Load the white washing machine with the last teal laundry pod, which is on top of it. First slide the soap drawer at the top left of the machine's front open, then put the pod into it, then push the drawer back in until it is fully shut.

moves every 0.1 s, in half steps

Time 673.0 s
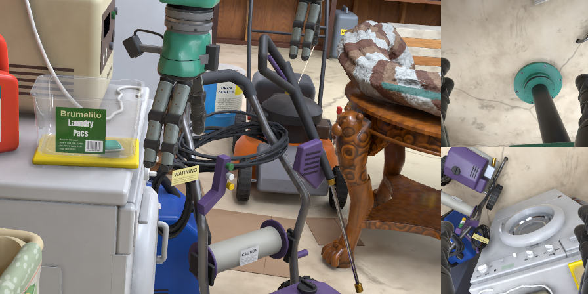C519 R547567601500600500470500404126t500425646i512574647m488574647e601478574 L492576475500600500530500595126t500575645i512426647m488426647e553493465

hold
R485508490505494509500
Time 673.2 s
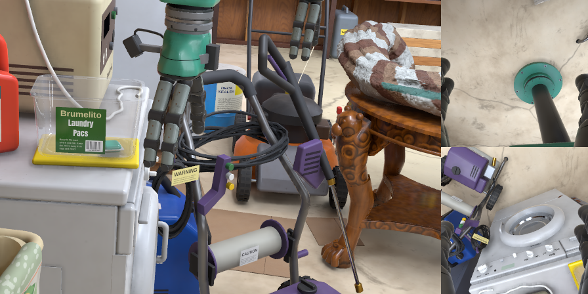C519 R546567601499600500471500404126t500425646i512574647m488574647e600478574 L492576475500600500530500595126t500575645i512426647m488426647e553493465

R462522475515486524500
R445536461521480536500
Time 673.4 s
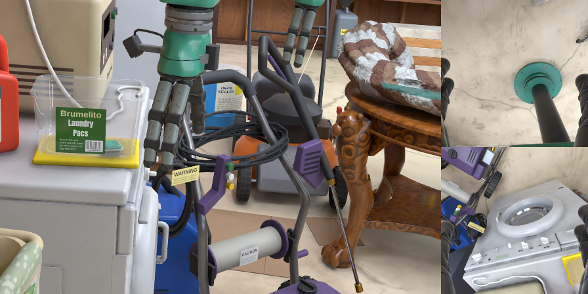C519 R541570598489599506477504403126t500425646i512574647m488574647e602479570 L492576475500600500530500595126t500575645i512426647m488426647e553493465

R437542454523476544500
R434546451521474548500
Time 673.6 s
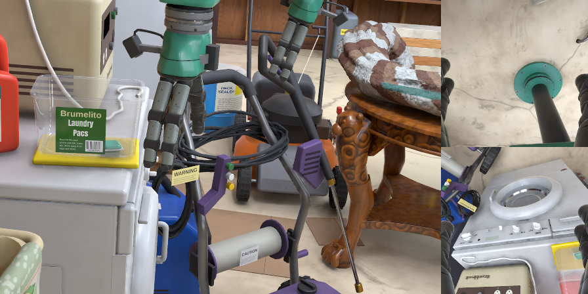C519 R534575593472595513485508402126t500425646i512574647m488574647e605480564 L492576475500600500530500595126t500575645i512426647m488426647e553493465

R434546451517474550500
R433548454513474550500
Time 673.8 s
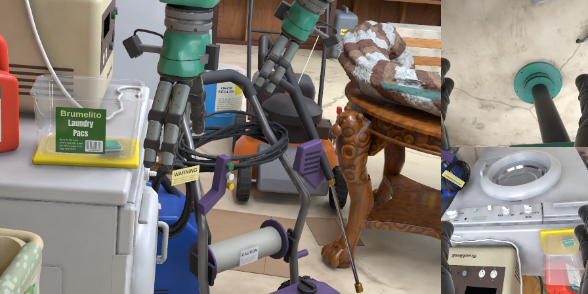C519 R526580588455588514492512401126t500425646i512574647m488574647e607483561 L492576475500600500530500595126t500575645i512426647m488426647e553493465

R432550452508474550500
R429550452505476552500
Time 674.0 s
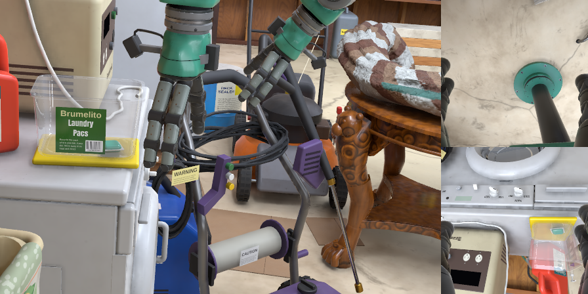C519 R520584585443581512498513401126t500425646i512574647m488574647e607487564 L492576475500600500530500595126t500575645i512426647m488426647e553493465

R425552452499480553500
R422554451492482554500
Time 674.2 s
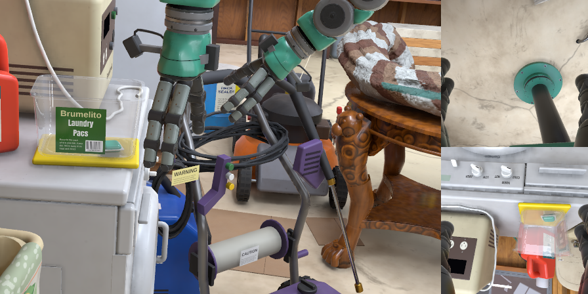C519 R509591578425566506504513401126t500425646i512574647m488574647e604494571 L492576475500600500530500595126t500575645i512426647m488426647e553493465

R419550450487484552500
R422544455485486549500
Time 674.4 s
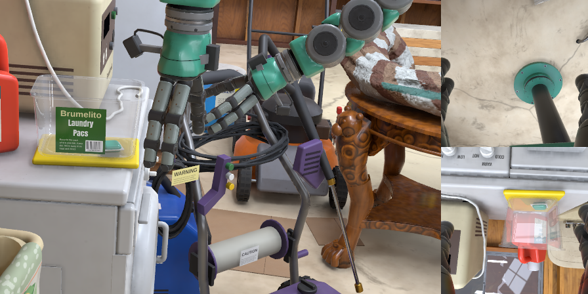C519 R500595573415552498507508401126t500425646i512574647m488574647e598505582 L492576475500600500530500595126t500575645i512426647m488426647e553493465

R423542461484490547500
R427538464483492545500
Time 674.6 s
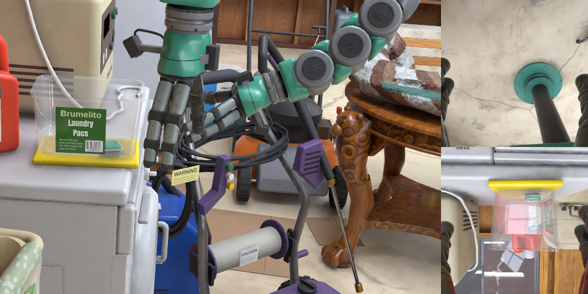C519 R491599568408538493509504401126t500425646i512574647m488574647e591520592 L492576475500600500530500595126t500575645i512426647m488426647e553493465

R438532469486494537500
R468520483492496523500
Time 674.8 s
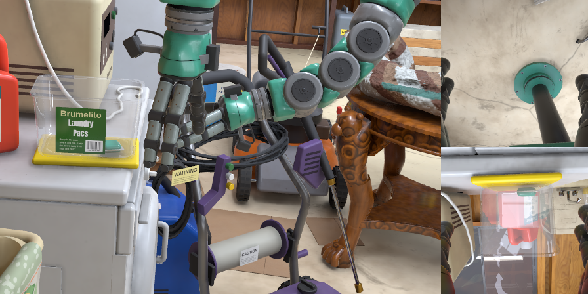C519 R485602565404527490511500401126t500425646i512574647m488574647e585533597 L492576475500600500530500595126t500575645i512426647m488426647e553493465

hold
hold
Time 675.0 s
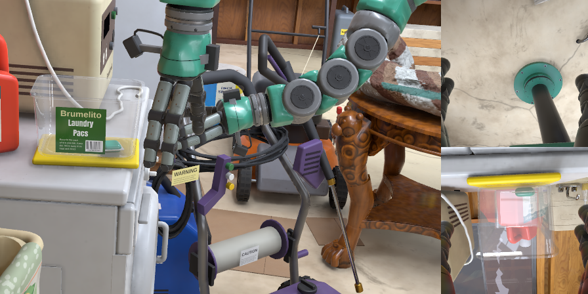C519 R485602565404525489511500401126t500425646i512574647m488574647e584536598 L492576475500600500530500595126t500575645i512426647m488426647e553493465

hold
R461506496
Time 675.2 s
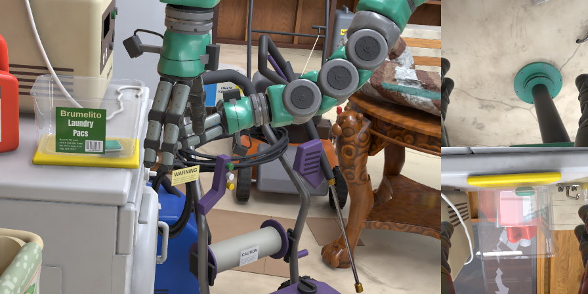C519 R485602565404524489511500401126t500425646i512574647m488574647e584536599 L492576475500600500530500595126t500575645i512426647m488426647e553493465

R427512491e451522476
R427510491e453522475
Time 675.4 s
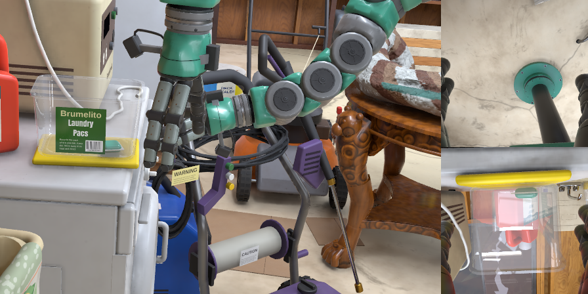C519 R477603564404524489512500401126t500425646i512574647m488574647e579539596 L492576475500600500530500596126t500575645i512426647m488426647e553493465

R446508492
R463504495
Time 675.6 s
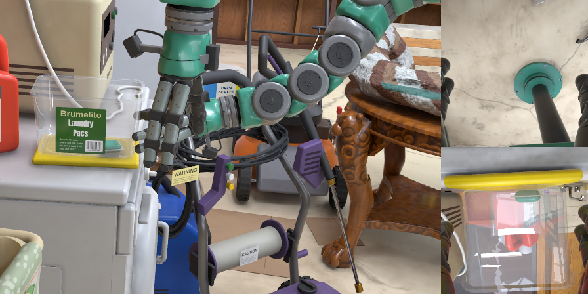C519 R470604563404524488512500401126t500425646i512574647m488574647e575540594 L492576475500600500530500595126t500575645i512426647m488426647e553493465

R478500496
R489498501
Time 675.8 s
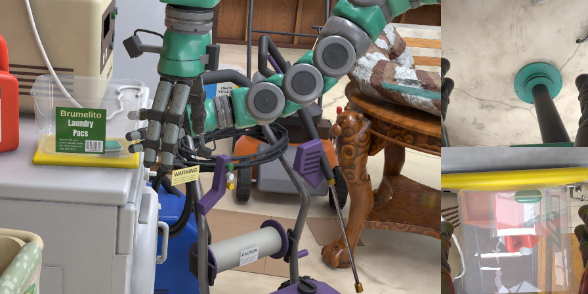C519 R468604563404524489512500401126t500425646i512574647m488574647e573541593 L492576475500600500530500595126t500575645i512426647m488426647e553493465

hold
hold
R499502498t500505500i500495500m500494500
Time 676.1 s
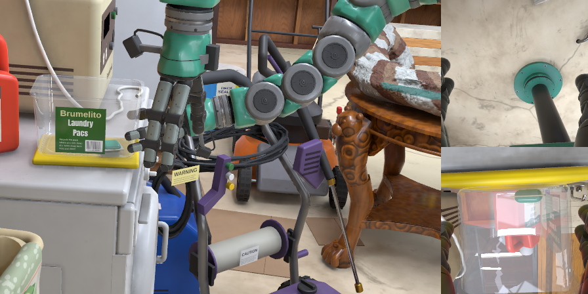C519 R468604563404524489511500401126t500425646i512574647m488574647e573540592 L492576475500600500530500595126t500575645i512426647m488426647e553493465

Rt500511500i500489500m500489500
Rt500512500i500488500m500488500
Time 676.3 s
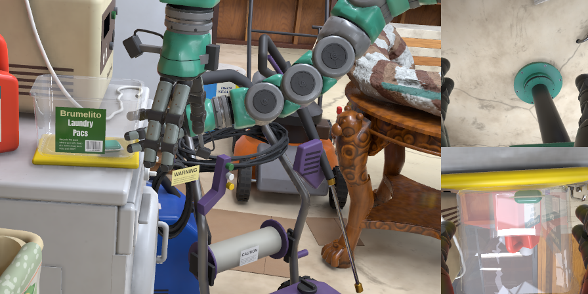C519 R468604563404524489511500401123t500429646i512569647m488570647e572541592 L492576475500600500530500595126t500575645i512426647m488426647e553493465

Rt500499500i500493500m500502500
Rt500509504i500495502m500493503
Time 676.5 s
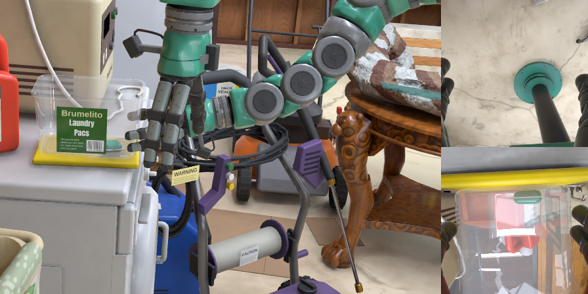C519 R468604563404524489511500401121t500430644i512567646m488568646e572541592 L492576475500600500530500595126t500575645i512426647m488426647e553493465

Rt500520506i500488504m500485505
Rt500530505i500482504m500478504
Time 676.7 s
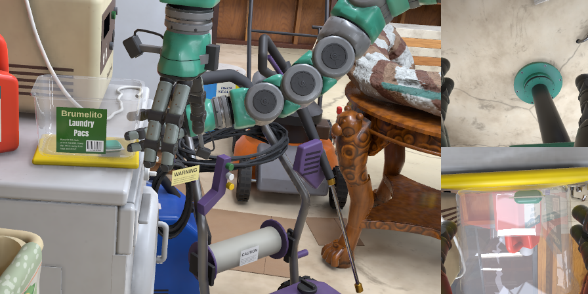C519 R468604563404524489511500401121t500430646i512567647m488569647e572541592 L492576475500600500530500595126t500575645i512426647m488426647e553493465

Ri500480504
Ri500478504m500477504
Rm500476504
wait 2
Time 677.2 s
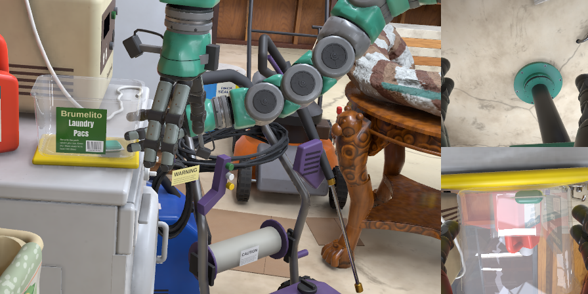C519 R468604563404524489511500401119t500432646i512567647m488569647e572541592 L492576475500600500530500595126t500575645i512426647m488426647e553493465

R505494497499500503500 L491494534501516502500t500494500i500506500m500506500
R511490494 L482488568502534504500t500489500i500511500m500511500
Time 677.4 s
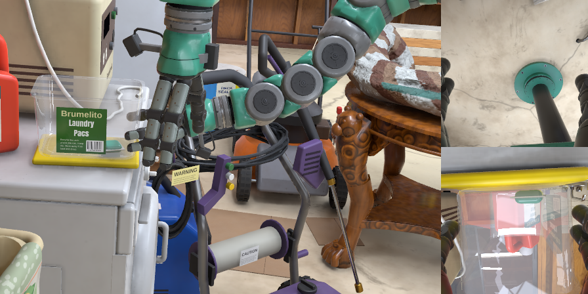C519 R468604563403524489511500401119t500432646i512567647m488569647e573541592 L491576478500600500534500594126t500574646i512427647m488427647e552494467

R519490490499500503500 L473486591501544506500t500488500i500512500m500512500
R532490483500500504500 L472486601502548508500t500490500i500511500m500511500
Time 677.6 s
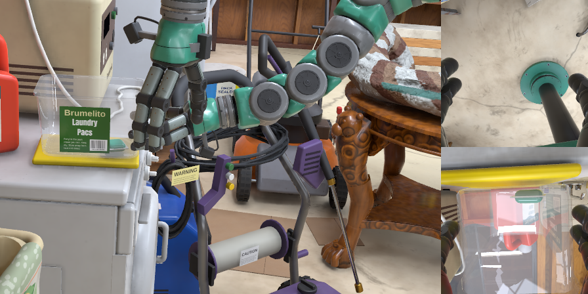C519 R470603562403523489511500401119t500432646i512567647m488569647e574540592 L488574488498600501549500587112t500565646i512436647m488436647e550495472

R545496474e521496498 L472490610502552508500t500493500i500504500m500504500
R556502464e524496494 L470494615503554510500i500504500m500504500
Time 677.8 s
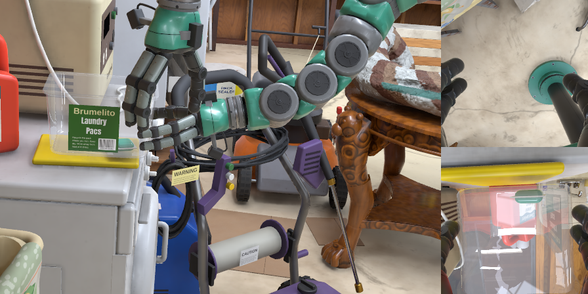C519 R475602559403522489511500401119t500432646i512567647m488569647e576539591 L485573499496600502565502576103t500560646i512441647m488441647e548498479

R558500465e523494492 L469496616504552512500t500500501i500505500m500505500
R560504464e522494491 L470498618504552512500t500504500i500501500m500501500
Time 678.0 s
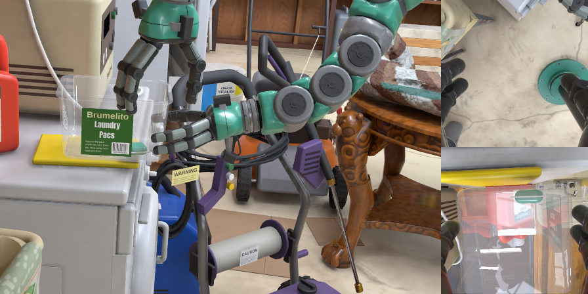C519 R482602555403522490511500401119t500432646i512567647m488569647e579538590 L481572512492600504578503562100t500559646i512442647m488442647e545502485

R549502472e518496491 L469504613502550512500t500499500i500501500m500501500
R537502476e512498493 L470506606503548514500t500490501i500507501m500507501
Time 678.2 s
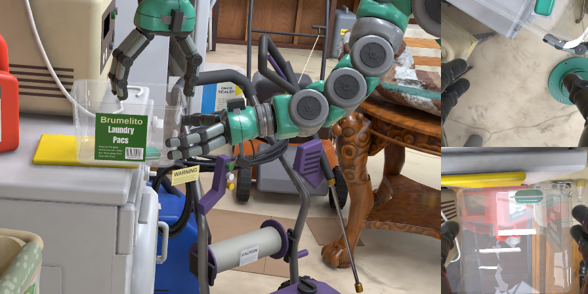C519 R488602552403522490511500401119t500432646i512567647m488569647e581537589 L478572524490599506588507546101t500561646i512443647m488443647e541509492

R519500488 L474506595506542515500t500498499i500500499m500500499
L479508581505534513500t500495500i500504500m500504500e487540543
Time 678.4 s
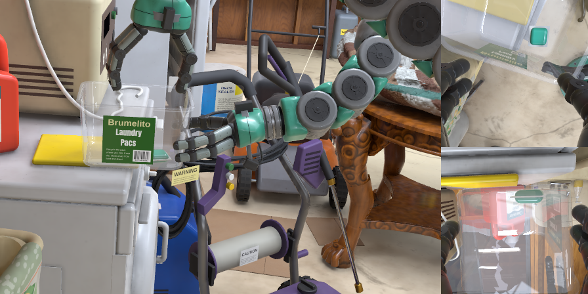C519 R490602551403522490511500401119t500432646i512567647m488569647e582537588 L475573535486599509594511532091t500555647i512447647m488447647e538515497

L488504549504520507500t500503498i500497499m500497499e495520530
L494504519502508504500t500502499
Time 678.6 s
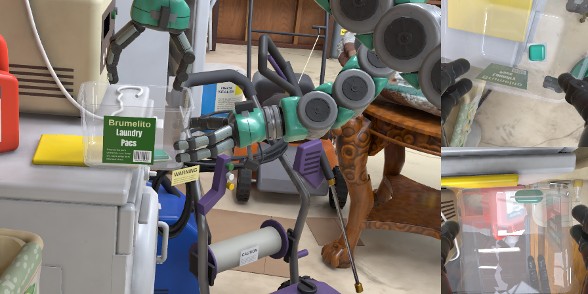C519 R490602551403522489511500401119t500432646i512567647m488569647e582537589 L474573540484598511596513524092t500556646i512446647m488446647e537519501

Li500497500m500497500
hold
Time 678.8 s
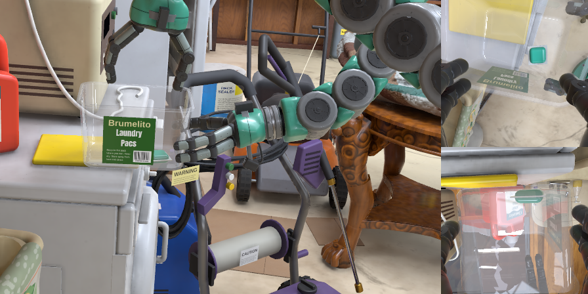C519 R490602550403522489511500401119t500432646i512567647m488569647e581537589 L473574541483598512596514523096t500557645i512444646m488444646e537518501

L500504500
L501522506500496496500e501504511
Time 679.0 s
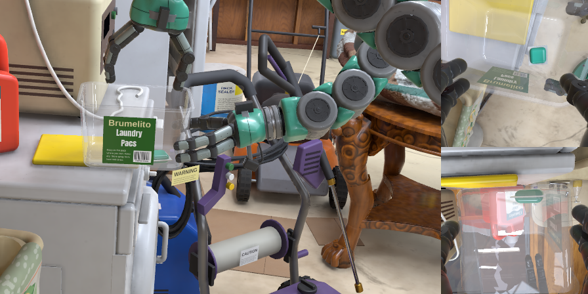C519 R490602551403522489511500401119t500432646i512567647m488569647e582537589 L473574541483598512596514523098t500558645i512443647m488443647e537518501

L502544512499496494500e498516522
L501562511496498493500
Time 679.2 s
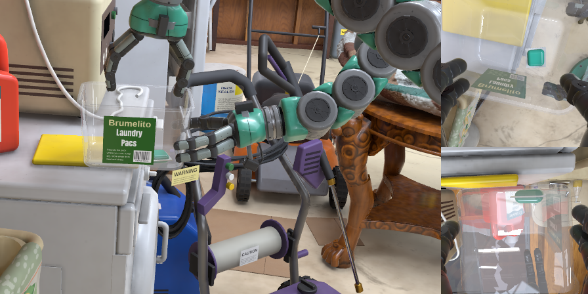C519 R490602551403522489511500401119t500432646i512567647m488569647e582537589 L474579543486598511596511524098t500558645i512443647m488443647e537520503

L499568503494498492500
L501572502493500490500
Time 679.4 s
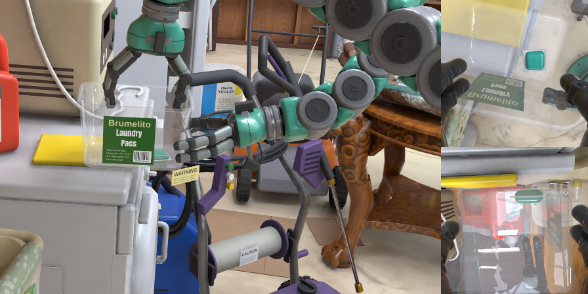C519 R490602550403522489511500401119t500432646i512567647m488569647e581537589 L474586543489599509596509525098t500558645i512443647m488443647e535524504

L499572503495500491500
L498568501496500493500
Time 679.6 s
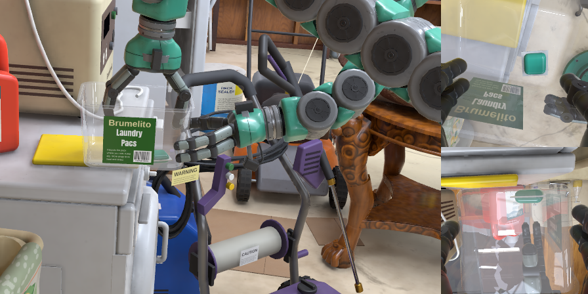C519 R490602551403522489511500401119t500432646i512567647m488569647e582537589 L474594543492599507597506525098t500558645i512443647m488443647e533530506

L500560500496500493500
L500548500497500495500
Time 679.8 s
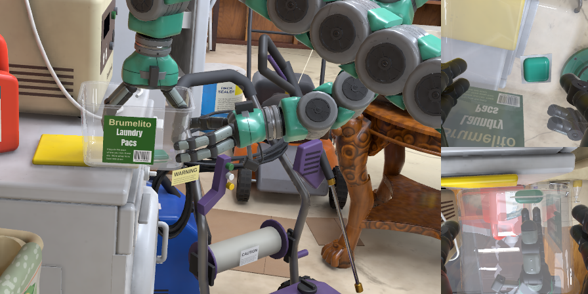C519 R490602551403522489511500401119t500432646i512567647m488569647e582537589 L474601543495600505597503525098t500558645i512443647m488443647e531534507

L500536500498500496500
Ri500477504m500477504 L500526500
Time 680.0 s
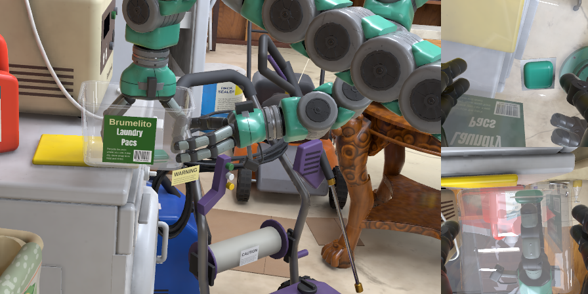C519 R490602551403522489511500401119t500432646i512567647m488569647e582537589 L474605543497600505597502525098t500558645i512443647m488443647e530537507

L500518500499500498500
L500510500
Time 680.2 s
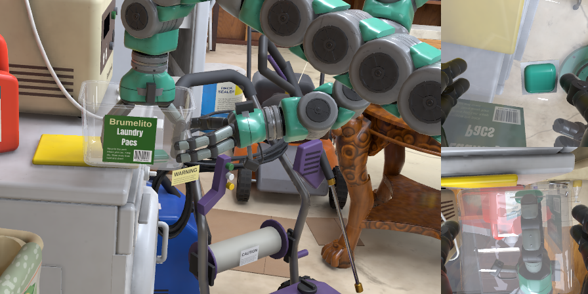C519 R490602550403522489511500401119t500432646i512567647m488569647e582537589 L474607543497600504597501525098t500558645i512443647m488443647e529538508

hold
Lt500495500i500503500m500503500
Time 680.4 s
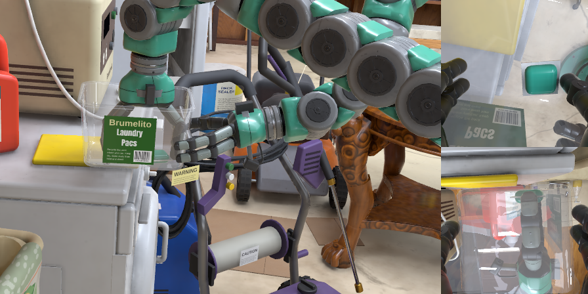C519 R490602551403522489511500401119t500432646i512567647m488569647e582537589 L474607543498600504597501525098t500558645i512443647m488443647e529539508

Lt500489500i500508500m500508500
Lt500487500i500512500m500512500
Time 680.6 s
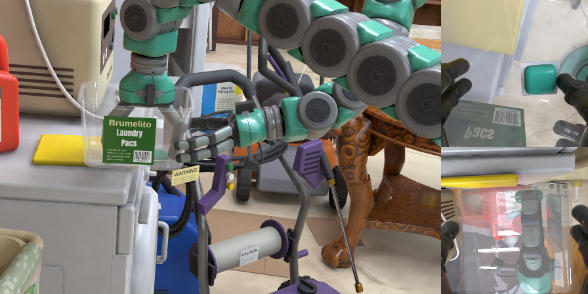C519 R490602551403522489511500401119t500432646i512567647m488569647e582537589 L474608543498600504597501525087t500551645i512448647m488447647e529539508

Lt500491500i500512500m500512500
Li500512500m500512500
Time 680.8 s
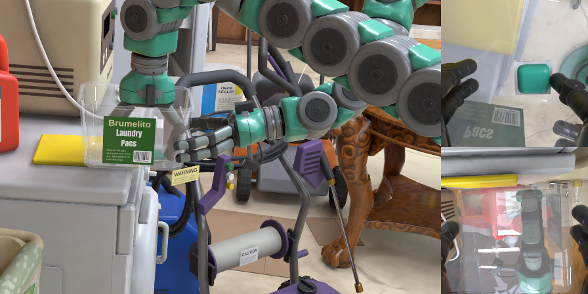C519 R490602551403522489511500401119t500432646i512567647m488569647e581537589 L474608543498600504597501525074t500546645i512455647m488455647e529538508

Lt500497500i500512500m500512500
Lt500496500i500512500m500512500
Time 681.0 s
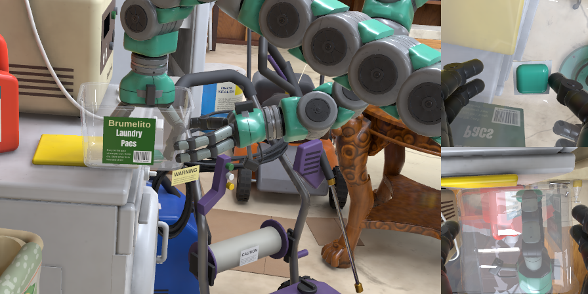C519 R490602551403522489511500401119t500432646i512567647m488569647e581537589 L474608543498600504597501525066t500544645i512462647m488462647e529538508

Lt500494500i500512500m500512500
Lt500491500i500512500m500512500
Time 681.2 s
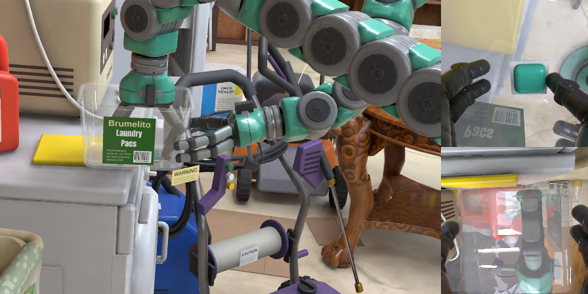C519 R490602551403522489511500401119t500432646i512567647m488569647e582537589 L474607543498600504597501525056t500541645i512468647m488468647e529538508

Lt500488500i500512500m500512500
Lt500488500i500505500m500507500
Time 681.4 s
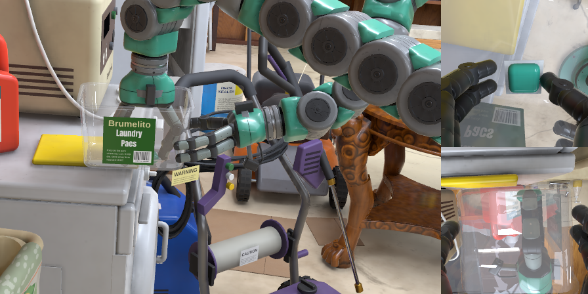C519 R490602551403522489511500401119t500432646i512567647m488569647e582537589 L474607543498600504597501525042t500534645i512475647m488475647e529538508

Lt500488500i500505500m500505500
Li500501500m500501500
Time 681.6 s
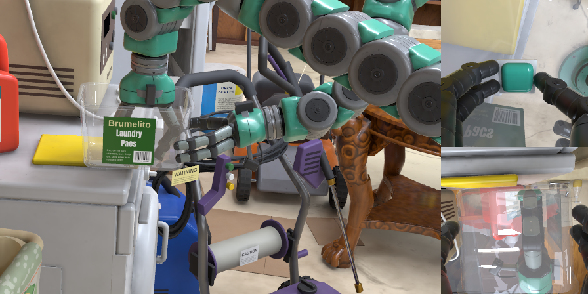C519 R490602551403522489511500401119t500432646i512567647m488569647e581537589 L474607543498600504597501525033t500527645i512477647m488477647e529538508

Lt500497499i500506499m500505499
Lt500495498i500509498m500508498
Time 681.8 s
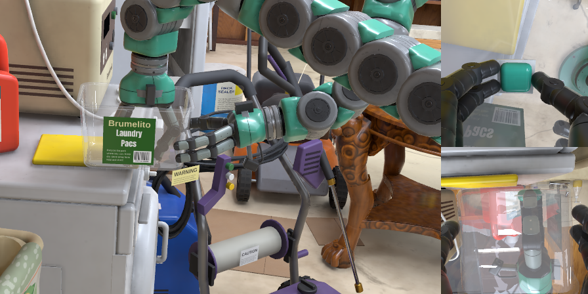C519 R490602551403522489511500401119t500432646i512567647m488569647e581537589 L474607543498600504597501525031t500527645i512478647m488478647e529538508

Lt500492497i500512497m500511497
Lt500491497i500509498m500508498
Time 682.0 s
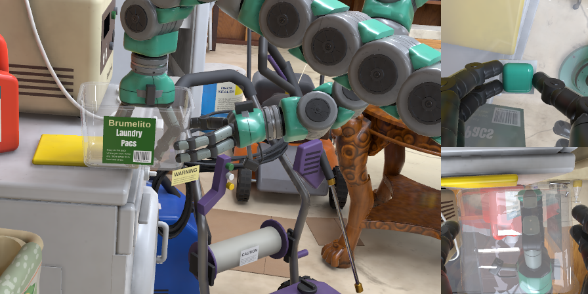C519 R490602551403522489511500401119t500432646i512567647m488569647e582537589 L474608543498600504597501525028t500526645i512481646m488481646e529538508

Lt500490497i500508498
Lt500490497
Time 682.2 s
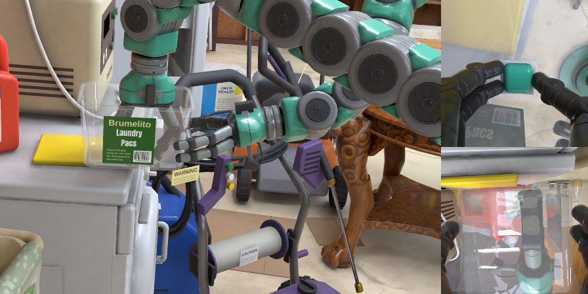C519 R490602551403522489511500401119t500432646i512567647m488569647e582537589 L474608543498600504597501525026t500525644i512481646m488482646e529538508

Lm500506499
Rt500526504i500476504 Lt500491498i500507498
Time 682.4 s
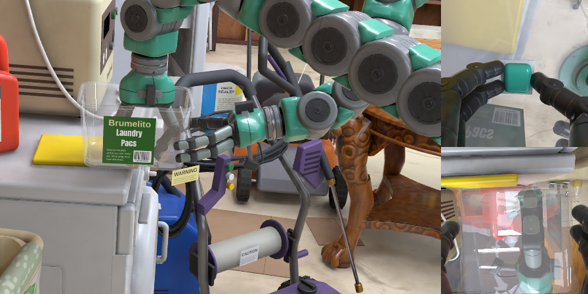C519 R490602551403522489511500401119t500432646i512567647m488569647e582537589 L474608543498600504597501525025t500524644i512482646m488482646e529538508

L500498500
L500488500501500502500i500508498m500507498
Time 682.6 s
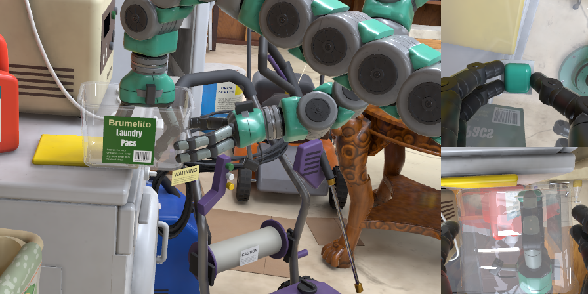C519 R490602551403522489511500401119t500432646i512567647m488569647e582537589 L474607543498600504597501525025t500524644i512482646m488482646e529538508

L500474500
L500452500503500505500
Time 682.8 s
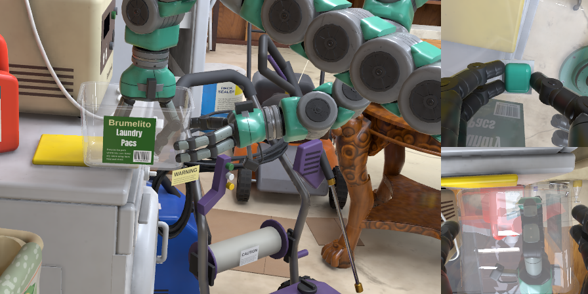C519 R490602551403522489511500401119t500432646i512567647m488569647e582537589 L474604543496600505597502525024t500524645i512482646m488483646e530537507

L500432500505500509500t500491498i500508498m500507498
L502408499506500511500
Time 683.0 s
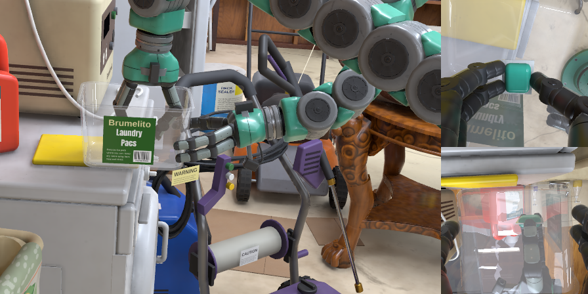C519 R490602551403522489511500401119t500432646i512567647m488569647e582537589 L474595543493599507597506525024t500524645i512483646m488483646e532531506

L502396499507500512500
L502396499507500514500t500493498i500507498m500505498
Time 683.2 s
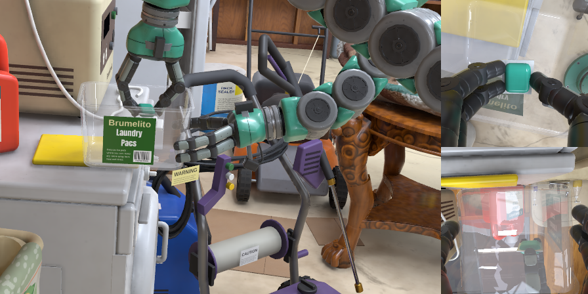C519 R490602551403522489511500401119t500432646i512567647m488569647e581537589 L474584543488599510596510525023t500524645i512483646m488484646e535524505

L500398500507500514500t500494498i500506498m500504499
L500414500507500512500t500495499i500505499
